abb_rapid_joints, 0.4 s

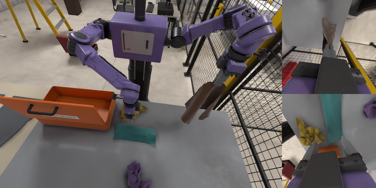R joints 104 5 67 74 -44 -87 -2, 529 32 1024, 0 1 -100, 100 1 0, 80. L joints 166 55 29 93 -12 -123 -29, 454 392 1280, -1 0 -100, -100 1 1, 2. Torso joints 839. Base. Camera 873 105 1657, -62 -5 -78, -14 99 4
T_ROB_R: MoveAbsJ [104.3,5.1,66.8,73.6,-43.6,-87.5,-2.3], vmax, fine, tool0;
T_ROB_R: g_MoveTo 79.6;
T_ROB_L: MoveAbsJ [166.3,55.3,29.4,93.2,-12.5,-123.2,-28.8], vmax, fine, tool0;
T_ROB_L: g_MoveTo 2.5;
Set_torso [838.5];
Set_base [0.0,0.0,0.0];

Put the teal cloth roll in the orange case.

T_ROB_R: MoveAbsJ [94.1,-4.5,64.8,58.9,-48.9,-82.7,-7.1], vmax, fine, tool0;
T_ROB_L: MoveAbsJ [166.3,55.3,29.4,93.3,-12.5,-123.1,-28.6], vmax, fine, tool0;
T_ROB_L: g_MoveTo 0.0;
Set_base [-0.2,0.0,0.0];
